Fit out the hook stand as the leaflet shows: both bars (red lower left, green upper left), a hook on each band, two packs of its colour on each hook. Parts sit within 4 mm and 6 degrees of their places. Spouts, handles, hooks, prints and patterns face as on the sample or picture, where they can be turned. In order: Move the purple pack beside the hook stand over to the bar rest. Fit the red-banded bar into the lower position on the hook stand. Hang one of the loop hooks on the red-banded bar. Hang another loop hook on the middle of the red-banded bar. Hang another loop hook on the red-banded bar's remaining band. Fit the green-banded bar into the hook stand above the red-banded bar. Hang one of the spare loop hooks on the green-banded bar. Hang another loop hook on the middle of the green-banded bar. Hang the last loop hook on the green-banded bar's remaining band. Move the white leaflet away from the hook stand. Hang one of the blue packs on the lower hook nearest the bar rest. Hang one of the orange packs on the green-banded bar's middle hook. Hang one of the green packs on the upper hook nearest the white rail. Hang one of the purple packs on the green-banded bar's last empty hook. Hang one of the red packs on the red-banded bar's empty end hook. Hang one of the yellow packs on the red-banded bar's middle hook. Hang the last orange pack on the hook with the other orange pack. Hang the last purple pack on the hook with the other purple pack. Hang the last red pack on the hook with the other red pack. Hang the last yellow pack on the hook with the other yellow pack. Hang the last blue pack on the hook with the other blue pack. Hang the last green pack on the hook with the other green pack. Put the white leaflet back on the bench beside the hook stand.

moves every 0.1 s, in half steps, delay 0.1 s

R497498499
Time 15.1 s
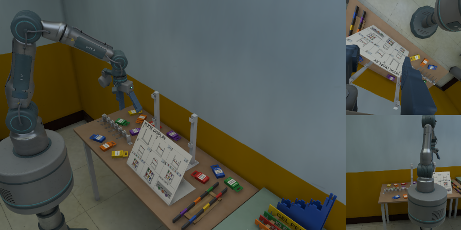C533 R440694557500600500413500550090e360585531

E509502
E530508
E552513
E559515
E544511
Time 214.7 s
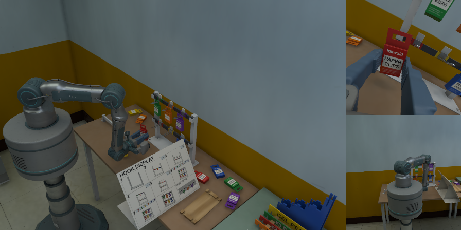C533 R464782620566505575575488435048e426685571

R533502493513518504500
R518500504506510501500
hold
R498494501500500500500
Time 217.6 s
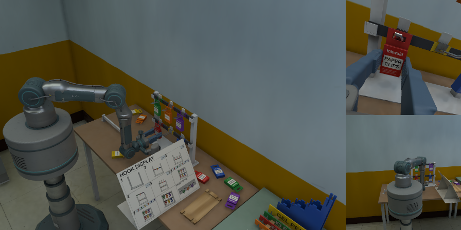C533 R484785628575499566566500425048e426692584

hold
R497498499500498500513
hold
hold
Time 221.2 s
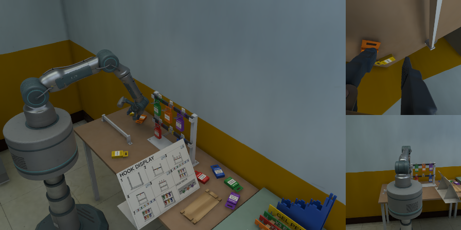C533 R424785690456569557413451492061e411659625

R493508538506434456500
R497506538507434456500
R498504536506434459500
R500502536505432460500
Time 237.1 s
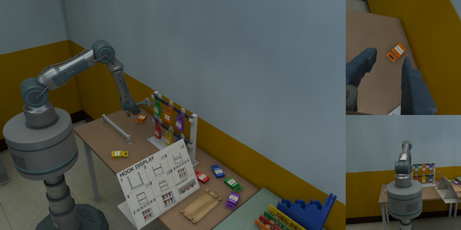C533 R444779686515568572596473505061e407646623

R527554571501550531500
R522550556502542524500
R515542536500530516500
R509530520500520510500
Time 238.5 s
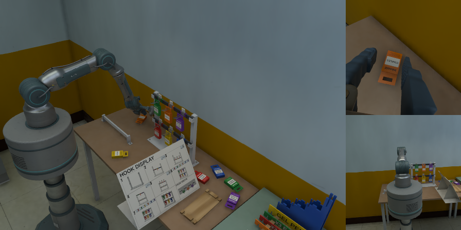C533 R451796706525573564593500464061e403663638

R504538516
R501532513
R500526511
R498514505
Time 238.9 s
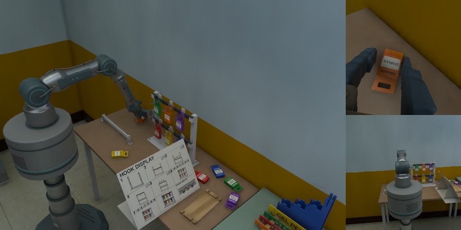C533 R452805709524573564594500465061e404673640

hold
hold
hold
hold
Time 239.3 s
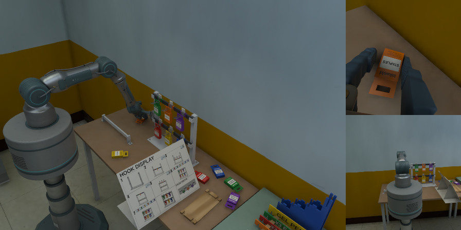C533 R452807710524573564594500465061e404675640

R497498499502500499483
hold
hold
hold
hold
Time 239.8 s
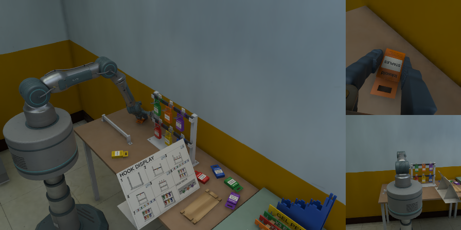C533 R453807710524573564594500465049e404676640

hold
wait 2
R496480500497498499500
R497462497497496497500
R498444488494488489500
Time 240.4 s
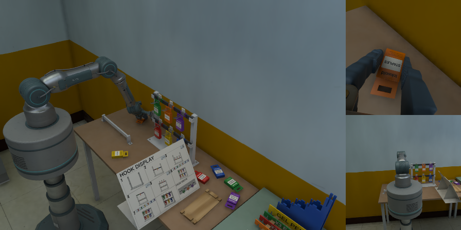C533 R452807710524573564594500465048e404675640

R497440473491478482500
R497436453488466472500
R497440433483456467500
R497444420481450463500
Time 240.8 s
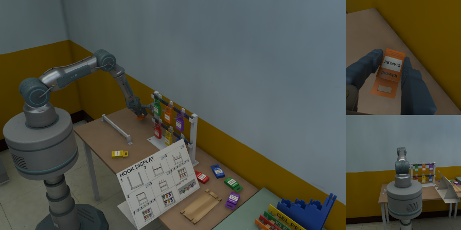C533 R452795704524574563597486480048e404662637

R497450414480448461500
R496452409480448459500
R496454409478448459500
R496454409479448461500
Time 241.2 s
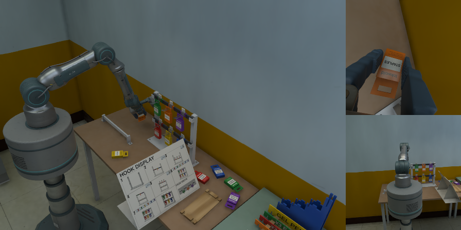C533 R452785687523576561589458518048e406648627

R498454405480450461500
R499452401479450459500
R502450400481450457500
R507446394480450457500
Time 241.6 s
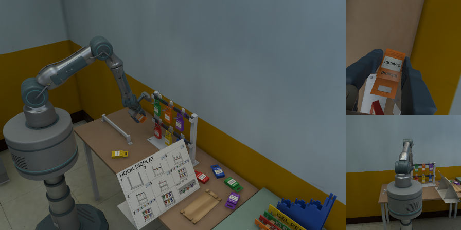C533 R453775667524578558560441554048e406636615

R513444390480452456500
R519442388477456453500
R521442388477458451500
R526442392475458451500
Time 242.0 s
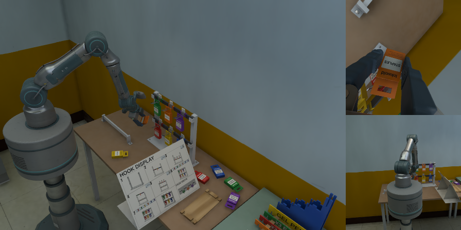C533 R456764645530577556517438577048e405625599

R533442395475460451500
R538444398474462452500
R540446404470462452500
R545450412468464452500
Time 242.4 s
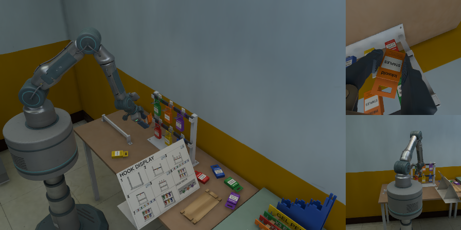C533 R462753623541574553473454585048e401616584

R546454421469466454500
R544462438472472460500
R541470460477478470500
R534482486483484480500
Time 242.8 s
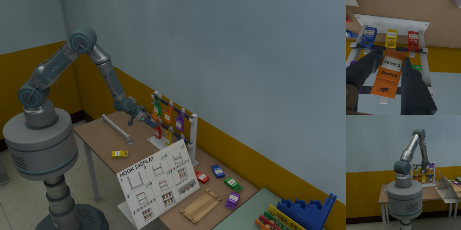C533 R472744606552570549443486581048e398613575

R528490501490490486500
R516496505493494492500
R504496501498498496500
hold
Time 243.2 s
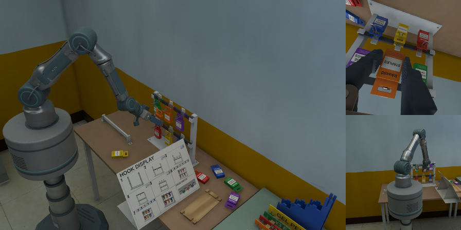C533 R478742605555569547435500576048e398613575

hold
hold
R497498500
hold
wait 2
